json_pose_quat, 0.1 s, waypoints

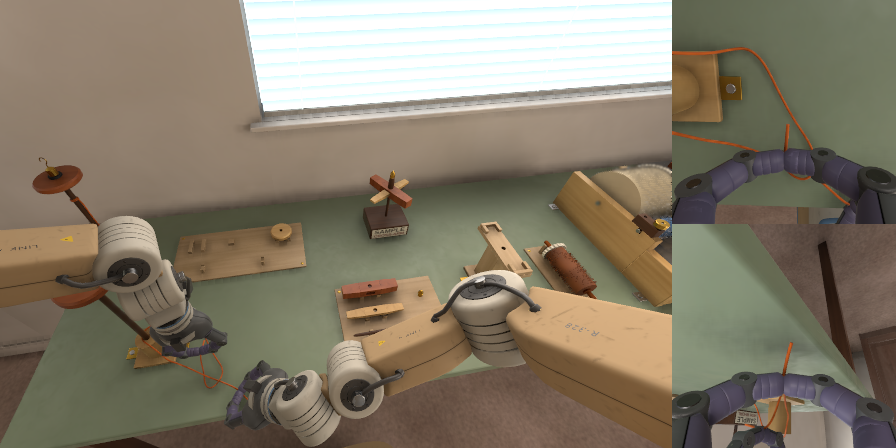R 305 126 20, 40 55 -73, -81 59 0, 0, tips 0 -6 130, 0 5 131. L 380 191 51, 2 3 -100, 1 -100 -3, 0, tips 0 6 130, 0 -5 131. Base. Head -12 46. Camera 98 -16 656, 68 -14 -72, -21 -98 0
{"right": {"position": [0.305, 0.126, 0.020], "rotation": [0.326, -0.422, 0.829, 0.168], "gripper": 0.000, "thumb": [0.000, -0.006, 0.130], "index": [0.000, 0.005, 0.131]}, "left": {"position": [0.380, 0.191, 0.051], "rotation": [0.013, -1.000, -0.004, -0.010], "gripper": 0.000, "thumb": [0.000, 0.006, 0.130], "index": [0.000, -0.005, 0.131]}, "base": [0.000, 0.000, 0.000], "head": [-0.210, 0.804]}

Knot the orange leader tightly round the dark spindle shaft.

{"right": {"position": [0.304, 0.127, 0.020], "rotation": [0.324, -0.423, 0.829, 0.169], "thumb": [0.000, 0.007, 0.121], "index": [0.000, -0.015, 0.116]}, "left": {"rotation": [0.013, -1.000, -0.004, -0.008], "thumb": [0.000, -0.007, 0.121], "index": [0.000, 0.016, 0.115]}}
